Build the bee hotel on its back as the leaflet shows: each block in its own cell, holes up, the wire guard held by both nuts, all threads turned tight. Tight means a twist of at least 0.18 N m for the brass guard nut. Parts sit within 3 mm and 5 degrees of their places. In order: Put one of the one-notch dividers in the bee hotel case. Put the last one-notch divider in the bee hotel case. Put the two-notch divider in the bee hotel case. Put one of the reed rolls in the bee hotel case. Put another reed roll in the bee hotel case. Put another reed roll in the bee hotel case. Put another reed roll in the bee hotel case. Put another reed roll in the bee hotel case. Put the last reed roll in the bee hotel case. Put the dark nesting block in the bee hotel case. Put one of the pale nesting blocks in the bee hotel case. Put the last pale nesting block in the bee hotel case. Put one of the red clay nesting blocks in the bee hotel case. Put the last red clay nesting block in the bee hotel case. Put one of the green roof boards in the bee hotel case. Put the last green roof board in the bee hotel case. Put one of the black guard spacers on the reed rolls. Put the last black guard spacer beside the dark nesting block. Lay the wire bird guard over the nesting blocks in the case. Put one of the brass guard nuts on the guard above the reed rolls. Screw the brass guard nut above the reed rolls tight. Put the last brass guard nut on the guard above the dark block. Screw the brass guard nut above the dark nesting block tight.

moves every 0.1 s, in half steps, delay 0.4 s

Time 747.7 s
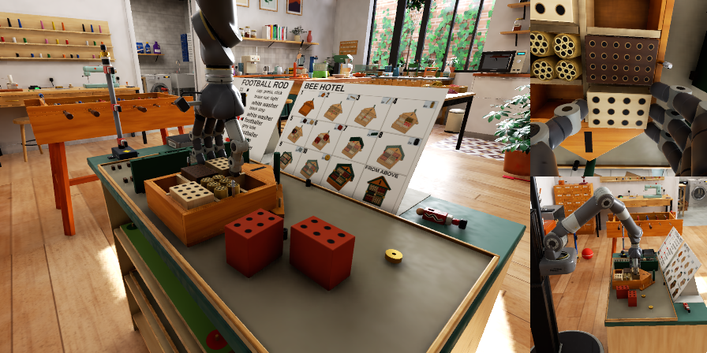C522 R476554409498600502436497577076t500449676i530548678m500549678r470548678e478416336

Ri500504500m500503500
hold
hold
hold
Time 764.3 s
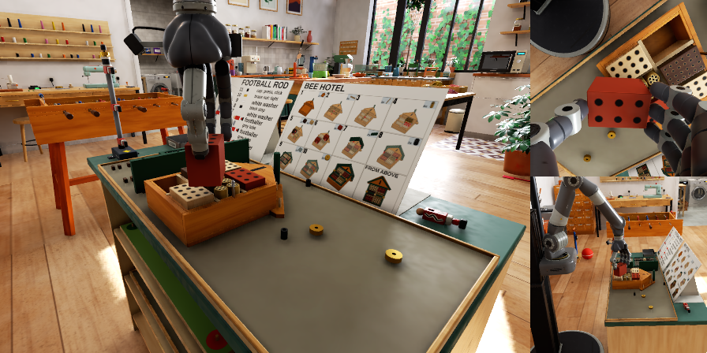C522 R475529368500600502493498600076t500450676i530548678m500549678r470548678e455386302

R450504544502464502500e519516527
R450510544500464502500e524520535
R454524544500466500500e521526545
R460536539502470500500
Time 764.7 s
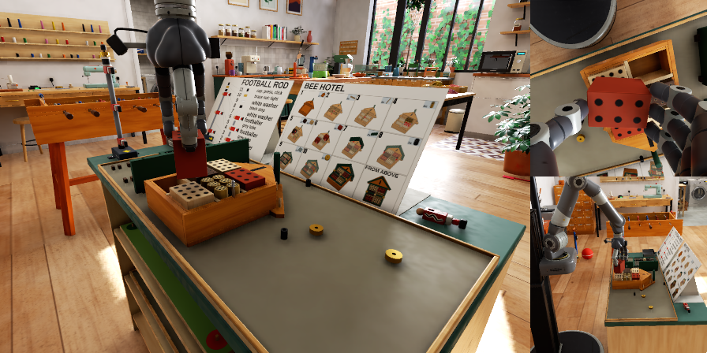C522 R467529376499600501469498595076t500450676i530548678m500549678r470548678e457388307

R475538522502480500500
R491532506500490500500
R498518500
hold
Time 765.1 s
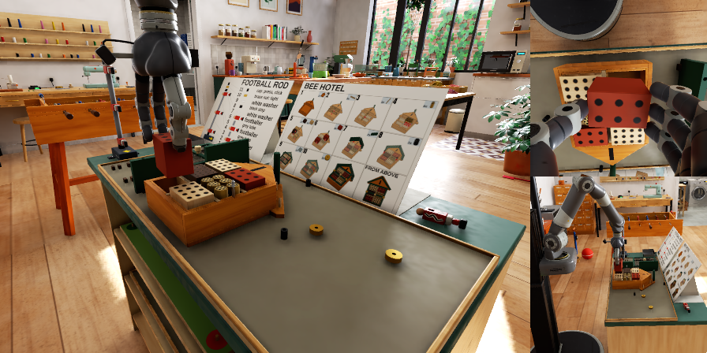C522 R456532386498600501444498583076t500450676i530548678m500549678r470548678e461393316

R502496498502500500500
hold
hold
R500500500
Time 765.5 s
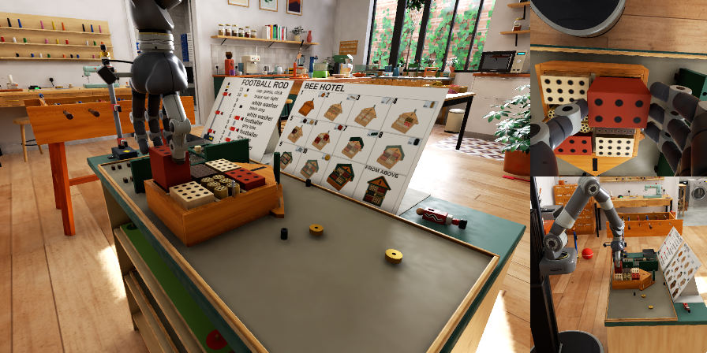C522 R452540389498600501436498577076t500450676i530548678m500549678r470548678e464397323

R500502498
R500508498
R500512498
R500508500
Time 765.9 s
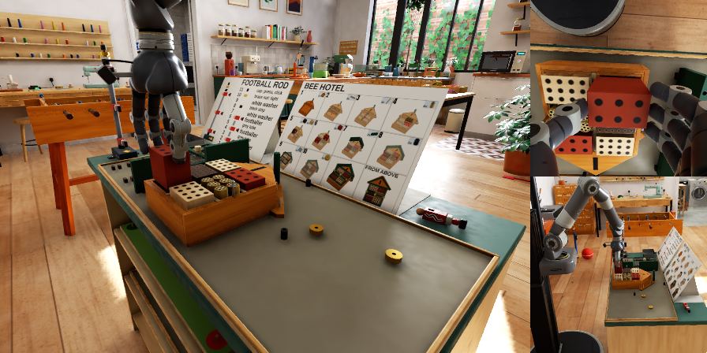C522 R453539389498600502436498576076t500450676i530548678m500549678r470548678e464397322

hold
hold
R500504500
R500514500
